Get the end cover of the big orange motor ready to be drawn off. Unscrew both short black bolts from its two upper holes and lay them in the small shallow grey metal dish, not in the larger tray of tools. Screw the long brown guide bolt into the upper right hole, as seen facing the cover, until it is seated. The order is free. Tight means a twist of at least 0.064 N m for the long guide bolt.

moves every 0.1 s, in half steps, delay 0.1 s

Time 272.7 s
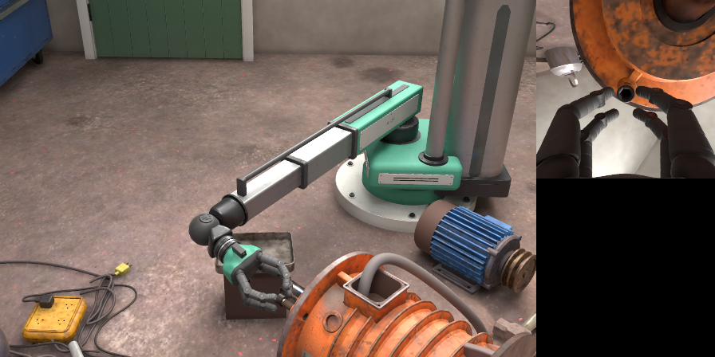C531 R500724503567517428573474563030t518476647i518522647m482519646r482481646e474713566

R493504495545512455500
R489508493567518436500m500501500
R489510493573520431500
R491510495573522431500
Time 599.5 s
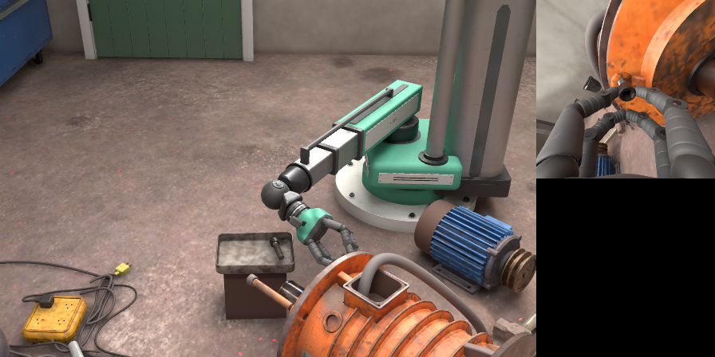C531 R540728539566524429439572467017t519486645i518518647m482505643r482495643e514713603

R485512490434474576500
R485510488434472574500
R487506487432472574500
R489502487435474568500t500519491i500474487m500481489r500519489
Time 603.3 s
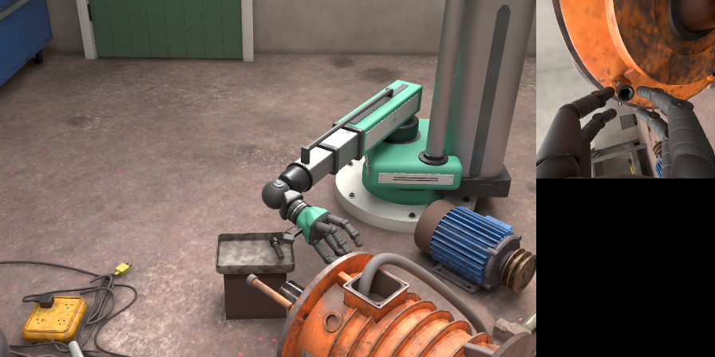C531 R541725539567519429502596527029t518478646i518523646m482522646r482478646e514713603

R495486492566516424500
R493490489566516424500
R491492489562514429500t500504500i500497500m500496500r500503500
R495496494539508455500t500505500i500496500m500495500r500504500
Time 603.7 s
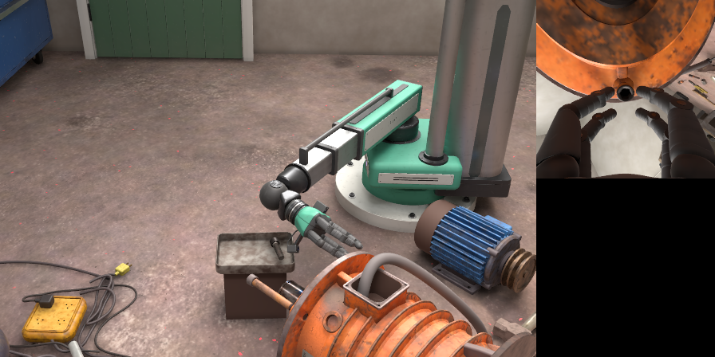C531 R540722538568515428555555563029t518478646i518523646m482522646r482478646e513713602

R498500498i500496500
R500500500502500498500t500505500i500496500m500495500r500504500
Rt500499500i500499500m500495500r500504500
Rt500499500i500501500r500504500
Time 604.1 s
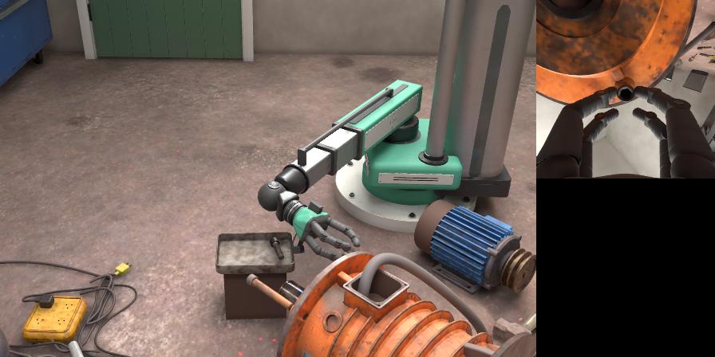C531 R539721537568514428566531568021t518482647i518520646m482517646r482482646e512713601

Rm500495500r500504500
Rm500496500r500504500
Rr500504500
Rt500505498i500494498m500495498r500505498
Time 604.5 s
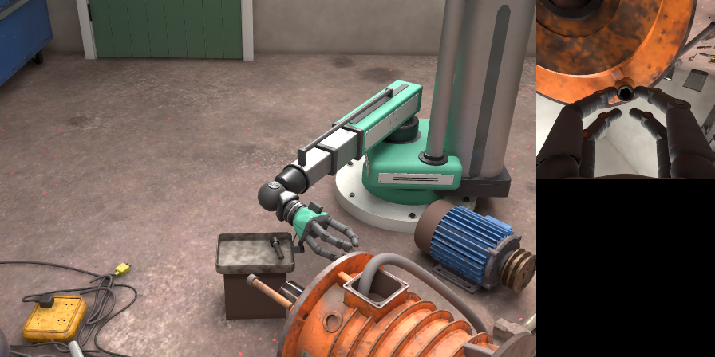C531 R539721537568514428566531568023t518481647i518520647m482512647r482486646e512713601

Rt500514494i500480492m500482491r500517492
Rt500523490i500469485m500472483r500527484
R500502502494500505500t500524488i500467482m500472482r500527483
R505504506471494531500i500468483m500474484
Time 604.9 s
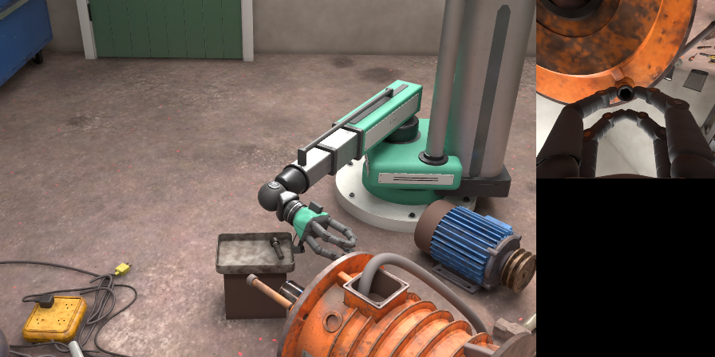C531 R539721537568513428566531568017t519484646i518517645m482504643r482494643e512713601

R507508509447488562500r500525485
R507510509434486576500i500468483
R507512509434484580500
R505516508434482580500
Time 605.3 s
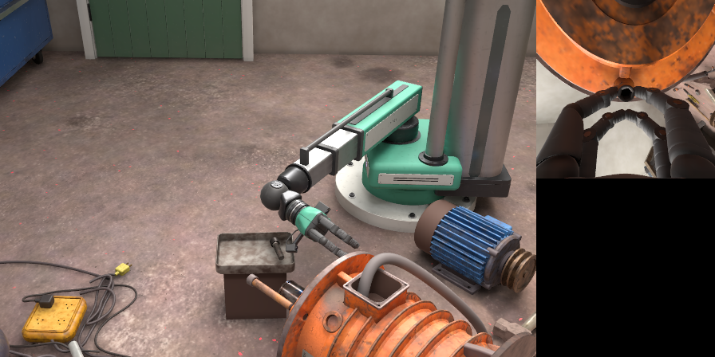C531 R541722538567515428535579550017t519485645i518517646m482504643r482494643e514713603

R503518506434480580500
R498518504436480580500t499521490i500466482
R496518502436478580500
R492518501436476580500
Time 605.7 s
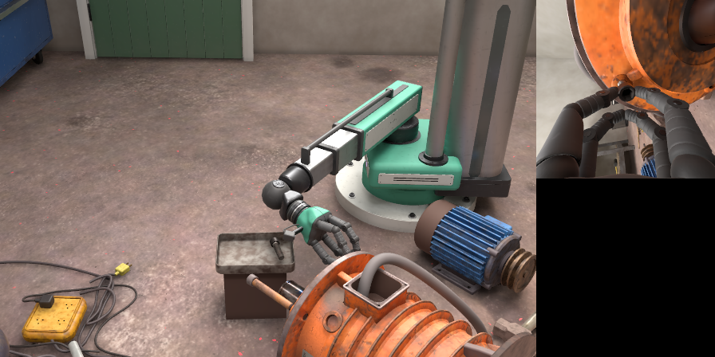C531 R541725540567520428476597505017t519485645i518518646m482504643r482494643e515713604

R490518497436476580500
R489516495436476580500i500465480
R487514493436474578500
R485510492434474576500
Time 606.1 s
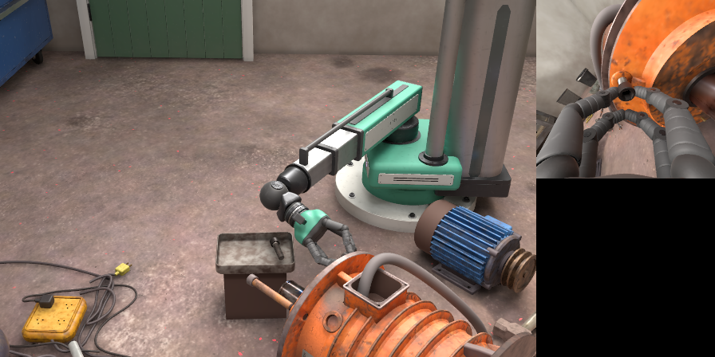C531 R539729539566525430431558456017t519485645i518518646m482504643r482494643e513713603

R485508490434474576500
R487504487432472574500t500522490i500467482
R487502489437474567500t500517493i500475488m500481489r500520489
R491500493460484543500t500506498i500491498m500493497r500507497
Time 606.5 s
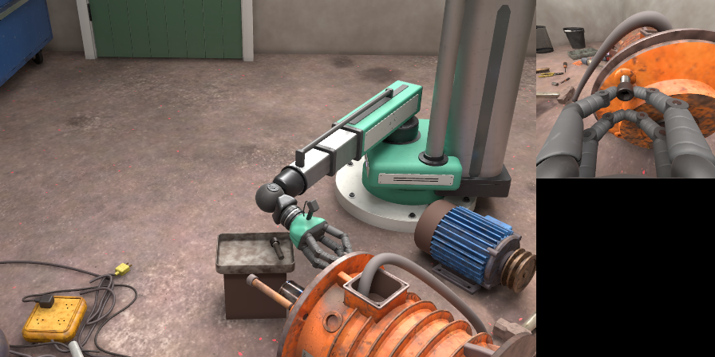C531 R536730537566527430431487429016t519484646i518516645m482504643r482494643e511713600

Rt499500499i500502501m500501500r500499500
Rt499499499i500503501m500502500r500498500
Rt499498499i500504501m500503500r500497500
Rt500498499i500504500m500503500r500497500
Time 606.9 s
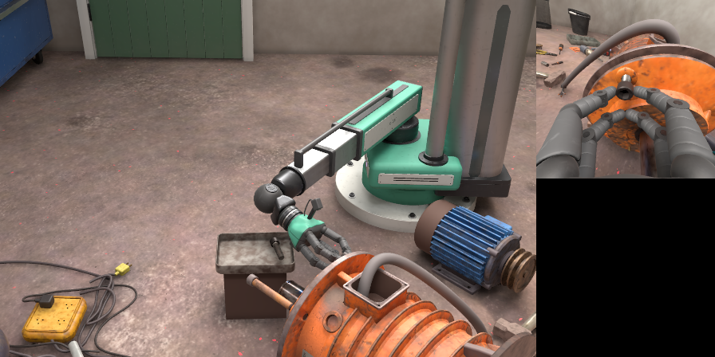C531 R536730536566527430436470429022t519480646i518519646m482506644r482491644e510713600

Rt500498500i500504500m500503500r500497500
Ri500501500
R502500502506502495500m500506501r500494501
R507500505529512471500t500500501m500510502r500492502
R509500509554522444500i500501500m500511502r500492502
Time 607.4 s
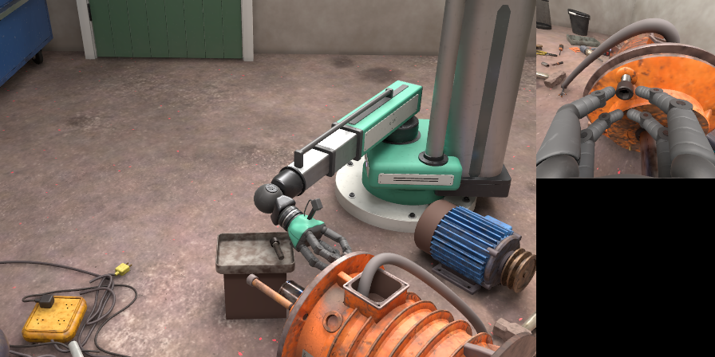C531 R536730536566527430436472429027t519479646i518521646m482510644r482488644e510713600

R511498511567526430500r500493502
R513496511568528428500t500499500m500505501
R513494509566528428500m500503501
R511492507566526426500
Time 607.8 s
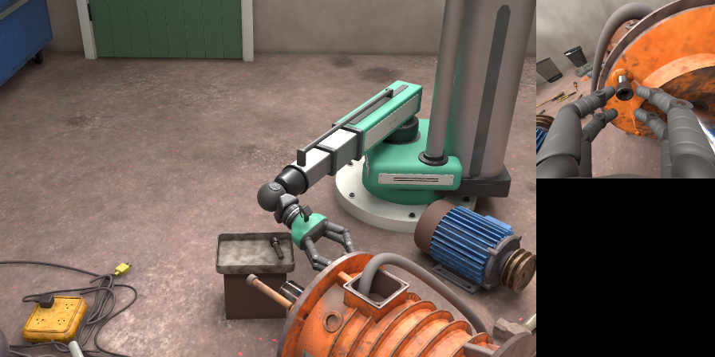C531 R538729538566527430426538445027t519479647i518522646m482520646r482479646e512713602

R511490505564526424500
R508488503564526422500
R506486501564524422500r500499500
R504486500564522422500
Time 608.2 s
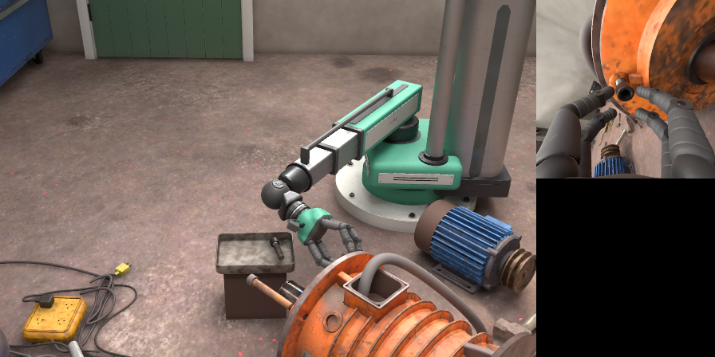C531 R540727540566523429458590490029t519478646i518522646m482522647r482479646e514713603

R502486498564520420500
R500486496564520420500
R495486494566518422500
R493486493566516422500
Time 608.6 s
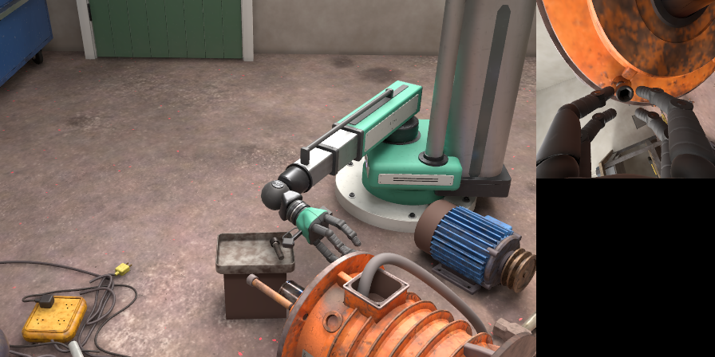C531 R541724539567517428518591538029t519478646i518522646m482522647r482478646e514713604

R493490491566516424500
R493492491563514431500t500504500i500497500m500496500r500504500
R493496493540508457500i500496500m500495500
R498498496514502484500t500505500m500495500r500504500
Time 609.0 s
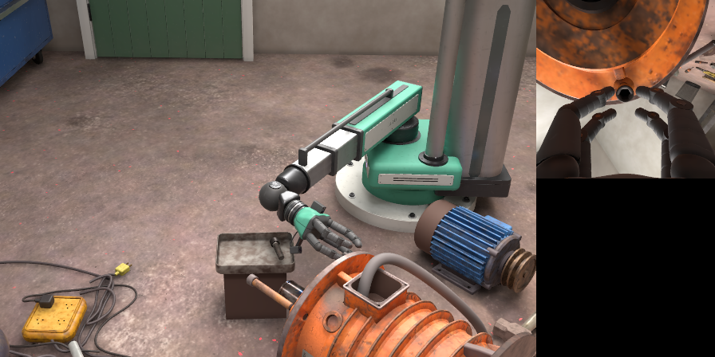C531 R539721537568513428563540566028t519478646i518522646m482521647r482478646e513713602

R500498500t500505500i500496500m500495500r500505500
Ri500501500m500495500
Rt500499500m500495500r500505500
Rm500495500r500505500
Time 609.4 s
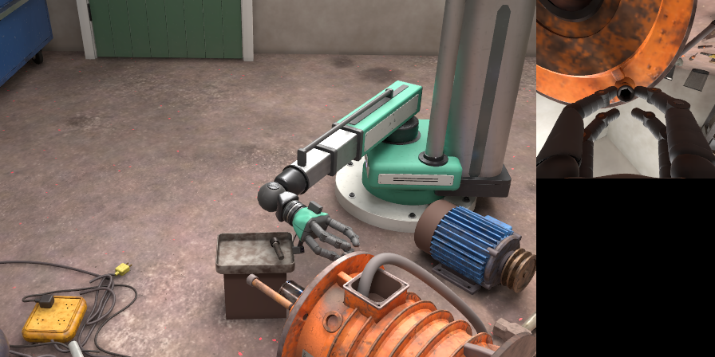C531 R539721537568513428567531568021t519483647i518520647m482515647r482484646e512713602

Rr500505500
Rt500506498i500494498m500494497r500505498
Rt500516494i500481493m500482491r500517492
Rt500524489i500469485m500472483r500527484
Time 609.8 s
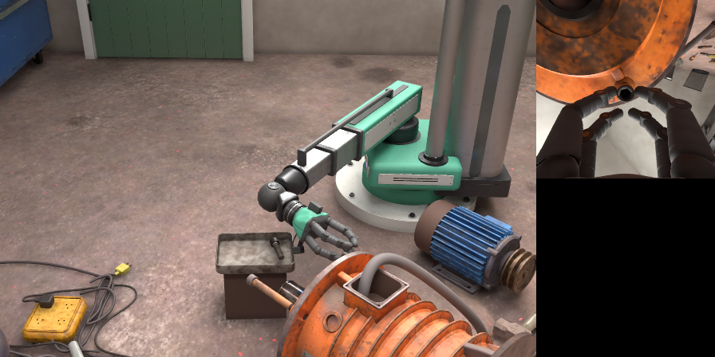C531 R539721537568513428567531568022t519482647i518520646m482510646r482489646e512713602

Rt499525488i500467483m500473483r500527483
R500500502497498506500i500467483
R505504506472494533500t499524488
R509506509447488562500
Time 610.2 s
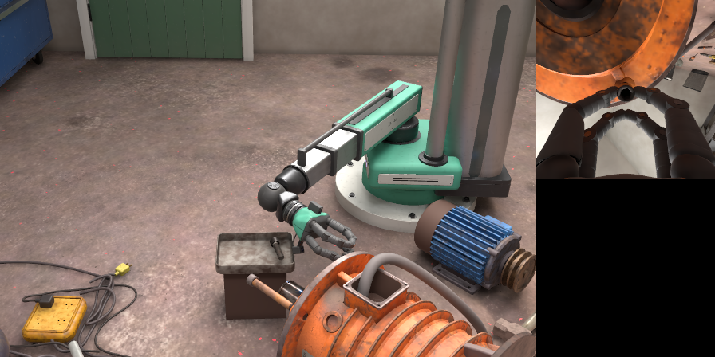C531 R539721537568513428566533568017t519485646i518517645m482504643r482494643e512713601

R509510511436486574500
R507514509434484578500
R505516508434482580500
R503518508434480580500
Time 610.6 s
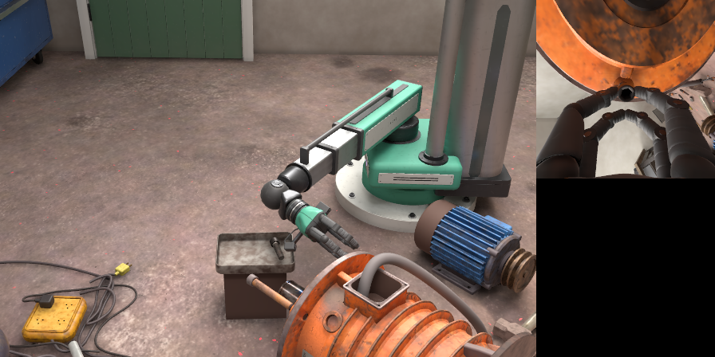C531 R541723539567516428528584545017t519485646i518518646m482504643r482494643e514713603

R500518504436478580500
R496520502436478580500t500523489i500466481
R494520501436476580500
R492518497436476580500
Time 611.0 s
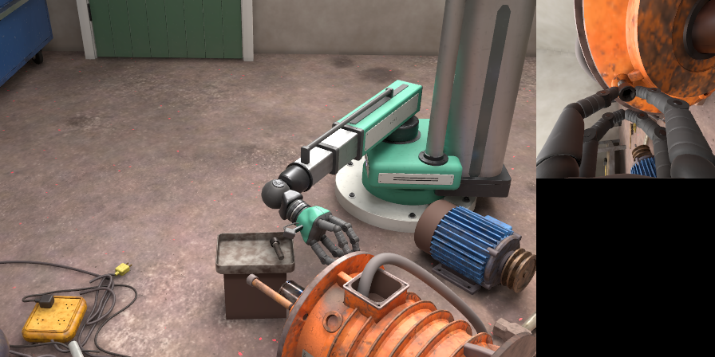C531 R541726540567521429468595499017t519486645i518519647m482504643r482494643e514713604

R487516495436474578500
R485514494436474576500
R485512490434474576500
R485508488434474574500
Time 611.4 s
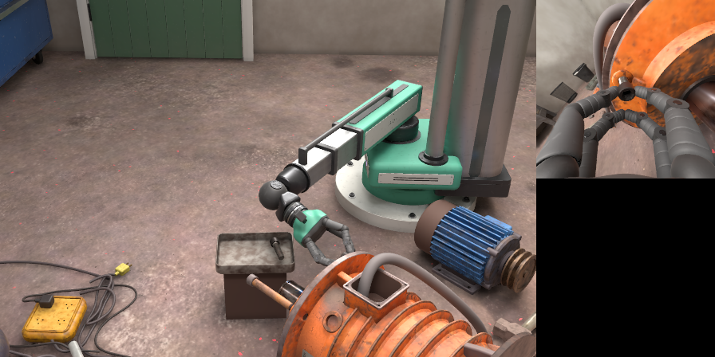C531 R539729539567526430429550451017t519486645i518518646m482504643r482494643e513713602

R485504488432472572500
R487502487435474568500t499518492i500474488m500481489r500520489
R491502493460484541500t500507498i500491498m500493497r500507497
R498502498485496514500t500500499i500502501m500501500r500499500
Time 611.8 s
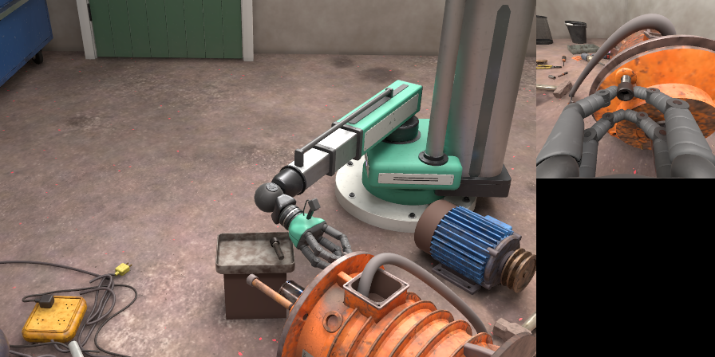C531 R536729537566527430434478428016t520484646i518516645m482504643r482494643e510713600

Rt500499499i500503501m500502500r500498500
Rt499498499i500504500m500503500r500497500
R500500498t499497500i500504500m500504500r500497500
Rt499495500i500505500m500512502r500490501
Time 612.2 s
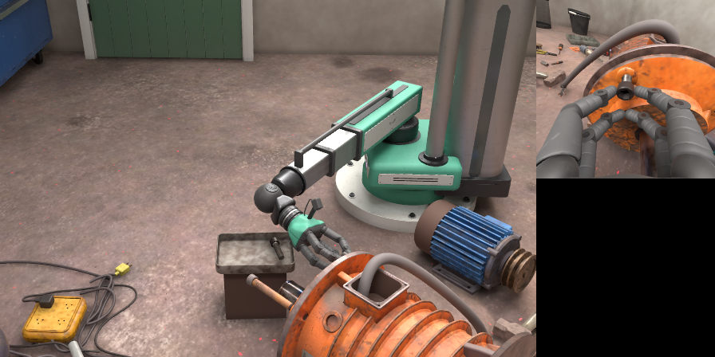C531 R536730537566527430436470429022t520481646i518519646m482506643r482491644e510713600

Rt499495500i500503501m500513502r500489502
Rt499497500i500500501m500511502
Rt500501501m500507502r500494502
Rt500502500r500497501
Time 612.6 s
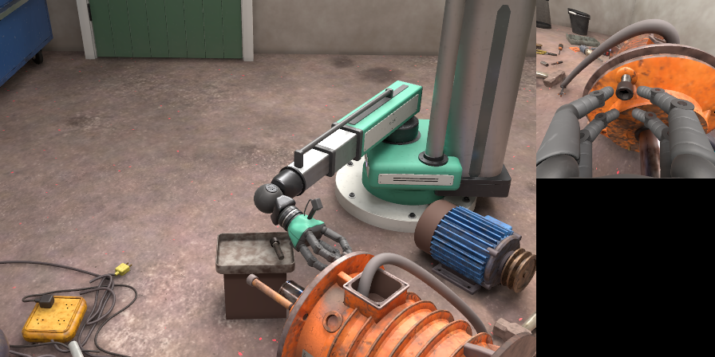C531 R535730536566527430436470429031t519476646i518523646m482518645r482481646e510713600

hold
Rm500503501
R500500500
Rm500504501
hold
hold
Rm500503501
Rm500503501
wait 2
R506500503529510471500m500503501
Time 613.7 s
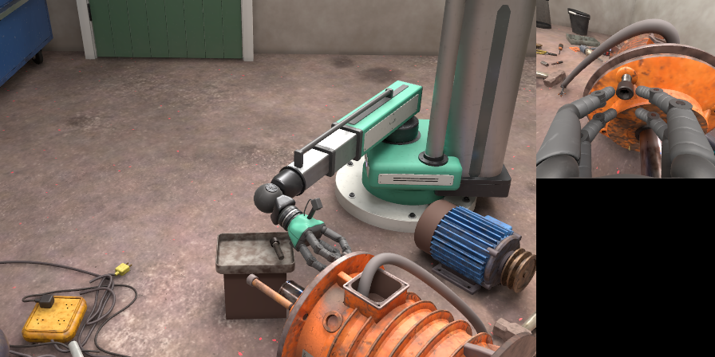C531 R535730537566527430436470429028t519478646i518522647m482522646r482478647e510713600

R511500509560522441500
R513498511569528430500
R513496511566528428500m500499500
R511496509566528426500m500498499
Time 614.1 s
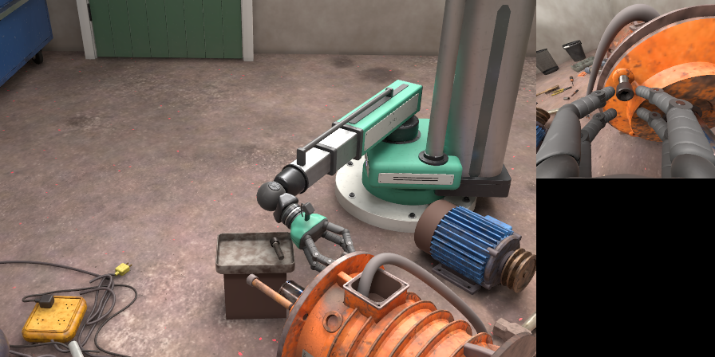C531 R538729538566527430425529441028t519478646i518522647m482524647r482478647e512713601

R511492507566528424500
R511490505564526424500
R508488503564524422500
R506486501564524422500
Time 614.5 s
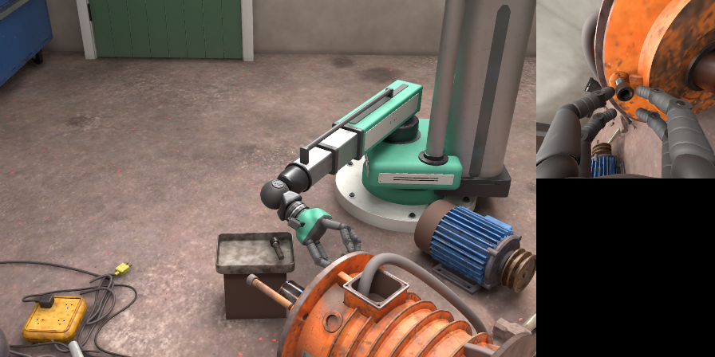C531 R540727540566524429451586484028t519478646i518522647m482523646r482478647e514713603

R504486500564522422500
R502486498564520422500
R500486496564520422500
R497486494564518422500
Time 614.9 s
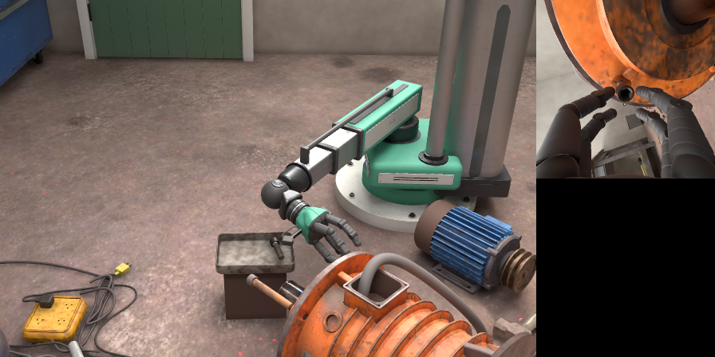C531 R541724540567519429509594533028t519478646i518522647m482522646r482478647e514713604

R493488493566518422500
R491492491568516422500
R491492491562514429500t500503500i500495500m500496500r500504500
R495496492537508456500t500504500r500505500
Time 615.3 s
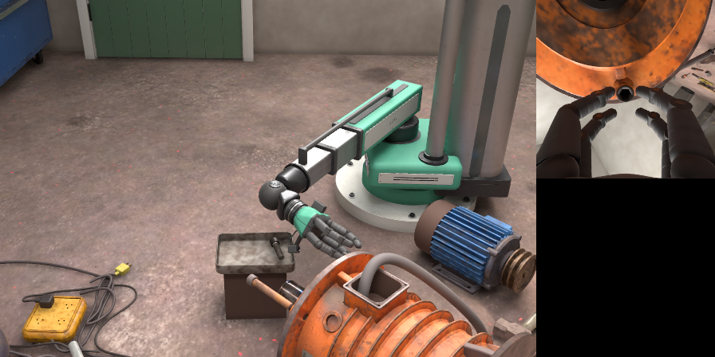C531 R539722538568514428560546565028t519478646i518522647m482522646r482478647e513713602

Ri500495500m500496500
R500500500502500498500t500504500i500499500m500495500r500505500
Rt500499500r500505500
Rm500495500r500505500
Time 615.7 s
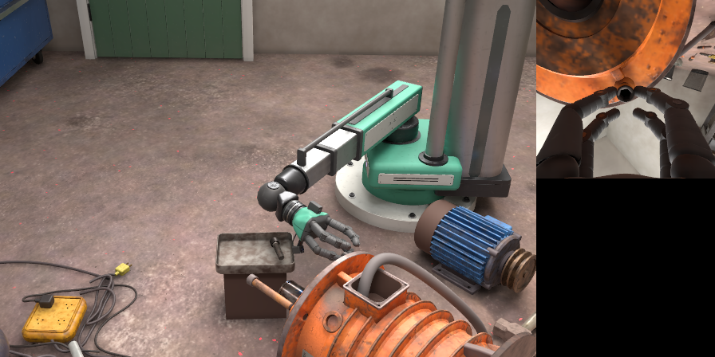C531 R539721537568513428566531568021t519482647i518519647m482517646r482484647e512713602

Rm500495500r500505500
Rm500495500
Rt500503499i500493498m500495498r500505498
Rt500513496i500479492m500484492r500517492
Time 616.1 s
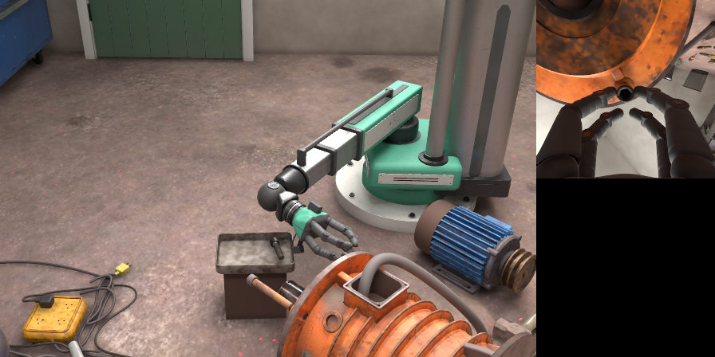C531 R539721537568513428566531568023t519480646i518519647m482512646r482489647e512713602

Rt500522490i500468483m500473484r500528483
Rt500523489i500465480m500473483r500528482
R500500500495500507500t500524488i500465480m500474484
R503504506472494533500t499523489i500465481
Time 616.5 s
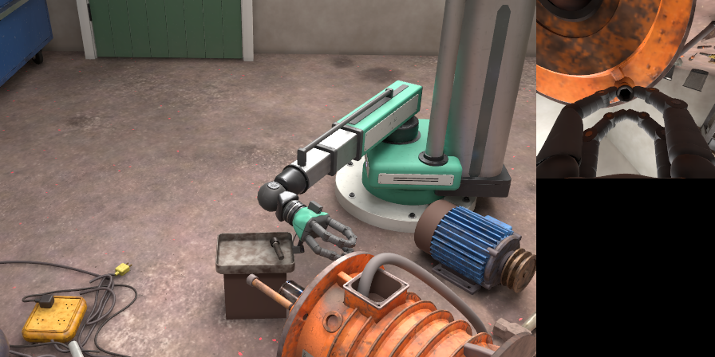C531 R539721537568513428566531568017t519484645i518516646m482506643r482496643e512713602

R507506509447488562500
R507510509436486576500
R505512509434484578500
R505514508434482580500
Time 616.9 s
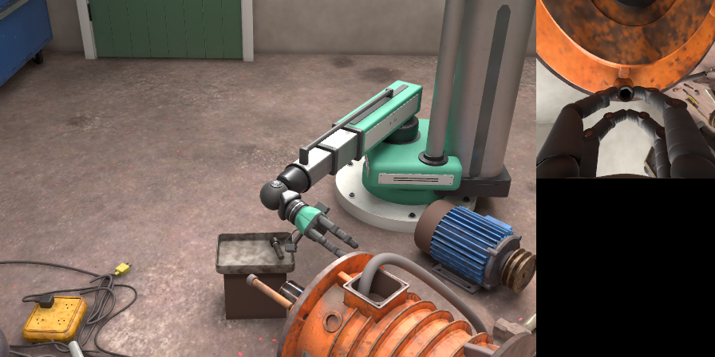C531 R540723539567516428535579550017t519484645i518517647m482506643r482496643e513713603

R503516506436480580500
R498516504436480580500
R496516502436478580500
R494518501436476580500t500521490i500463479
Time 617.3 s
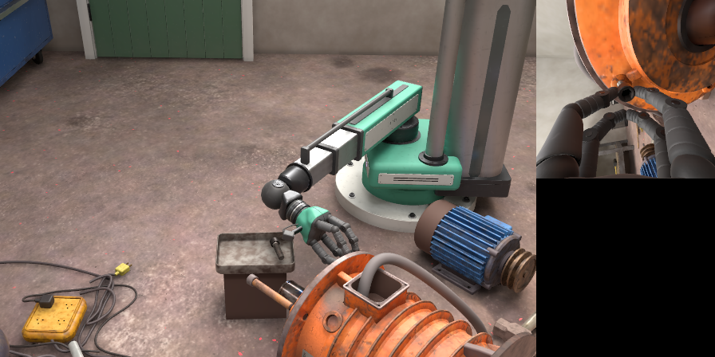C531 R541726540567520428475597505017t519484645i518517647m482506643r482496643e514713604

R492516499436476578500
R489514495436476578500
R487512493436474578500
R487510491434474576500
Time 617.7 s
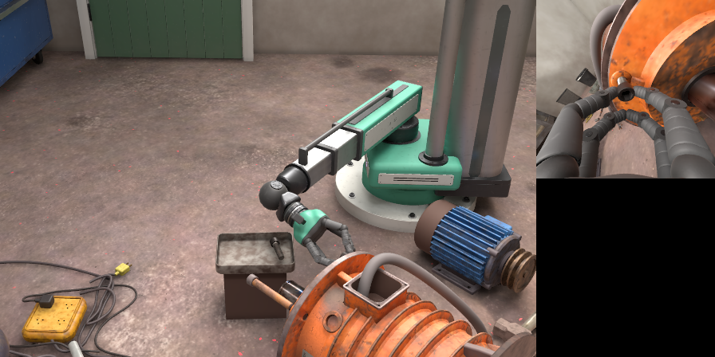C531 R539729539566525430431558456017t519484645i518517647m482506643r482496643e513713603

R487508489434472574500
R487504489432472572500
R489500489435474568500t499517493i500473487m500480490r500520489
R493500495460484543500t500506498i500491497m500493497r500507497
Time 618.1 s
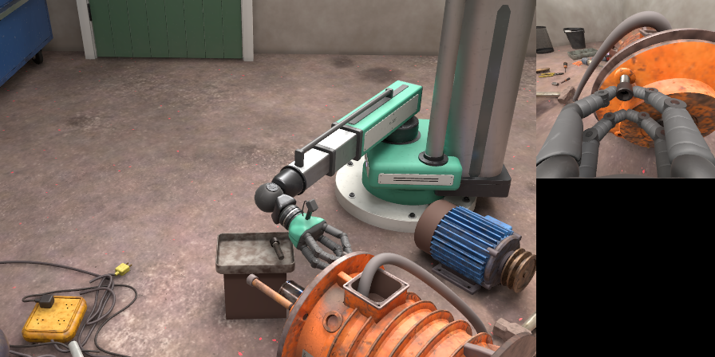C531 R536730537566527430430487429016t519483646i518515646m482506643r482496643e510713600

Rt500500499i500501501m500501500r500499500
R500502500498498504500t500499499i500503501m500502500r500498500
Rt499498499i500504500m500503499r500497499
Rt499497500i500504500m500503500r500497500
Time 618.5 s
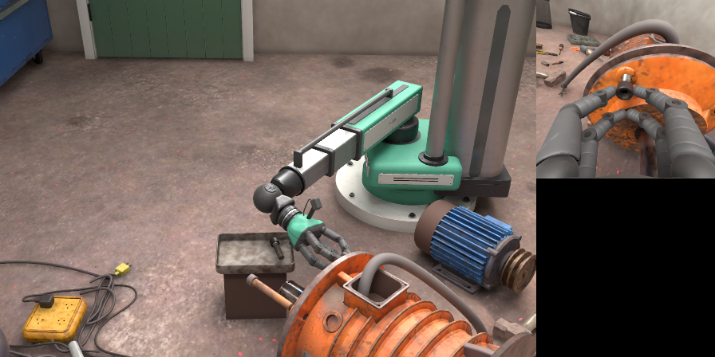C531 R535730537566527430437470429022t520480646i518518647m482508644r482493644e509713600

Rm500503500r500497500
Rt500498500
R502500502506502495500t500500501i500502500m500508502r500490502
R507500505531512470500m500509502r500489502
R509500509556522443500m500509503r500490503
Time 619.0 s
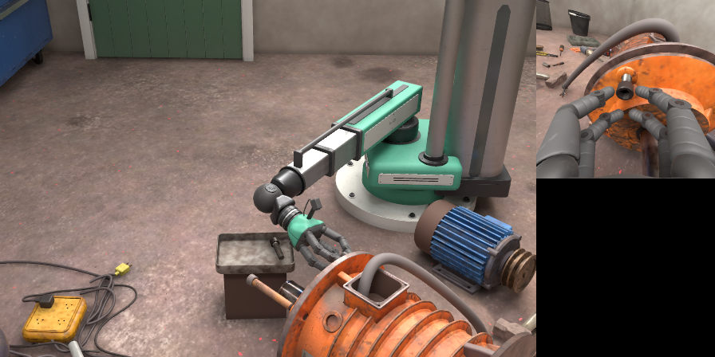C531 R536730537566527430434476429028t519478646i518522647m482514644r482487644e510713600

R511498511567528430500m500506502r500494502
R513496511566528428500r500496501
R513494509566528428500t499499500m500502500
R511492507566526426500
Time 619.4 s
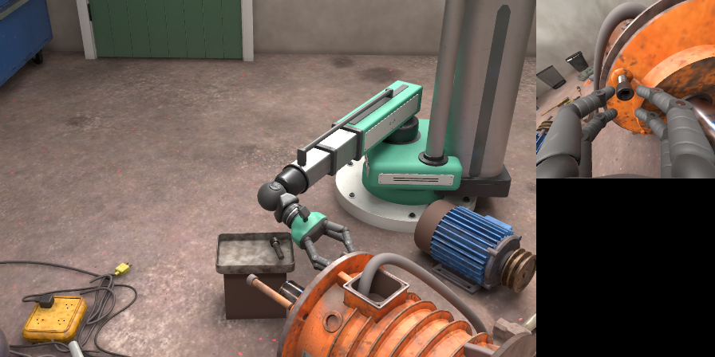C531 R538729539566526430427546449028t519478647i518522647m482521647r482479647e512713602

R511488505566526424500
R508486503566524422500
R506486501564524422500
R504486500564522424500
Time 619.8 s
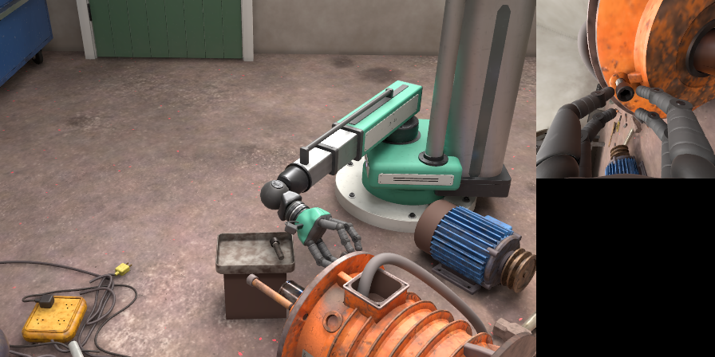C531 R540727540567522429465594496029t518478647i518522647m482522646r482478647e514713604

R502484498564520422500
R500484496566520422500
R497486494566518422500
R493488493566516422500
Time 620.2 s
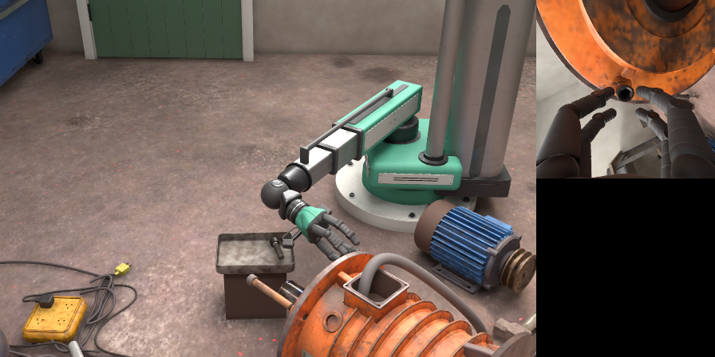C531 R540723539567517428525587544029t518478647i518522647m482522646r482478647e514713604

R491492491566516422500
R491492491562514429500t500504500i500495500m500496500r500504500
R493496495539508455500t500505500r500505500
R498498498t500505500i500494500m500496500r500505500
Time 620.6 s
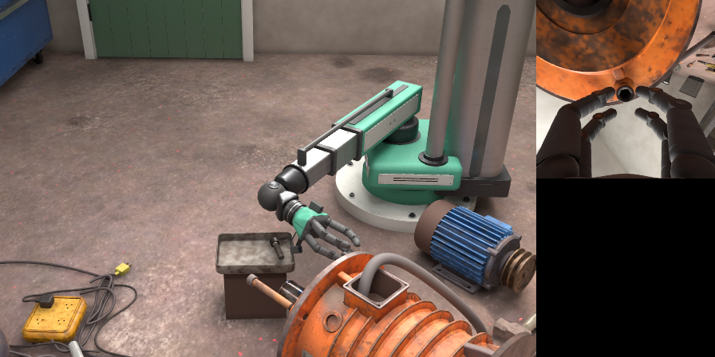C531 R539721538568513428565534568025t518479647i518521647m482520646r482479647e512713602

Rt500505500i500498500m500496500r500505500
Rt501500500i500500499m500496500r500505500
Rm500496500r500505500
Rt500499499m500496500r500505500
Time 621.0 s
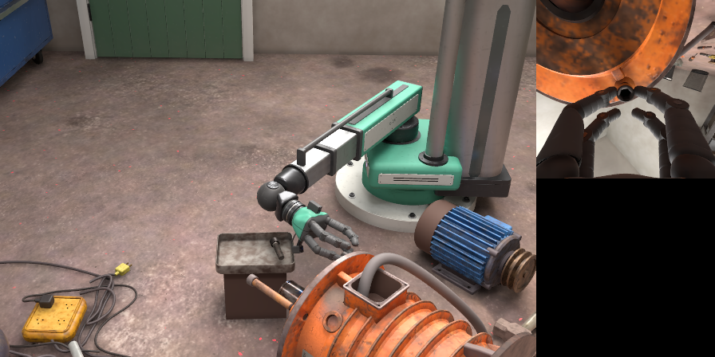C531 R539721538568513428566531568022t519482647i518520647m482516646r482485647e512713602

Rm500496500r500504500
Rt500502500i500499500m500499500r500502500
Rt500511496i500486495m500488494r500513494
Rt500520492i500473488m500476487r500525486
Rt500525488i500466482m500470481r500531480
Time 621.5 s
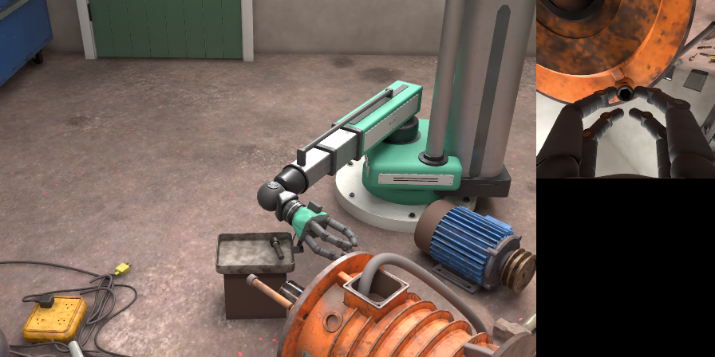C531 R539721537568513428566531568021t519482647i518519646m482511646r482491646e512713602

R500500500496500504500m500475484r500525483
R504502504471494531500t500524488i500467482m500475485r500525484
R507506509447488562500
R509510511436486576500i500466482
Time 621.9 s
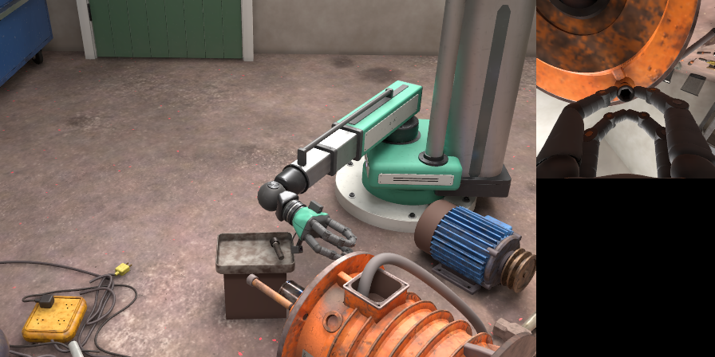C531 R539721538568513428562544566017t519484646i518517646m482506643r482496643e512713602

R507512509434484578500
R505514508434482580500
R503516508434480580500
R503516508436478580500
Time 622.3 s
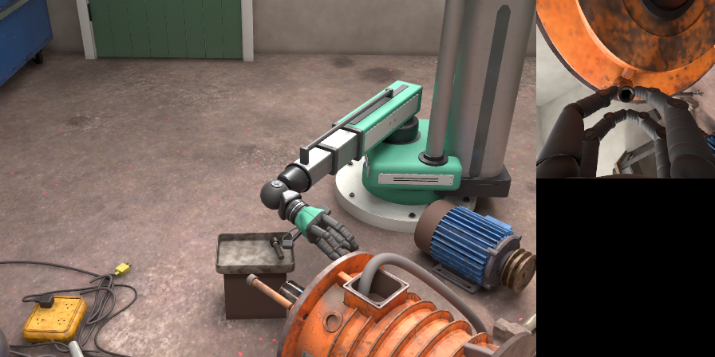C531 R540724539567517428514593535016t520485645i518517646m482506643r482496643e514713604

R503516506436476580500
R500516504436476580500
R498518504438476579500
R496518500438474577500
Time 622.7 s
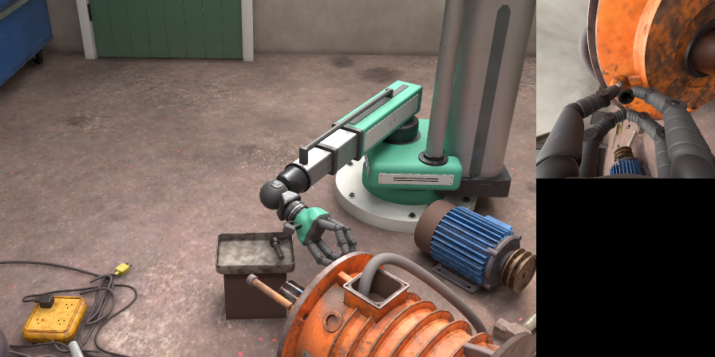C531 R539727539566522428455588485014t520485645i518515646m482506643r482496643e513713604

R494516497436472578500t497522489i501468482
R491514495436472578500i502469482
R489514493436472576500i502469482
R489512491434472576500
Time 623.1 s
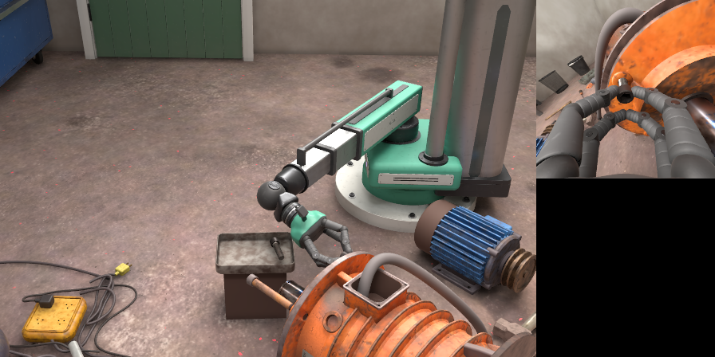C531 R537728539566525429425533442014t520485645i518515645m482506643r482496643e511713602

R489510491440474571500t499518492i500477489m500481490r500520489
R493508493463484544500t499506498i500492498m500493497r500507497
R498510496488494517500t500499500i500501501m500501500r500499500
Rt499498500i500503501m500502500r500498500
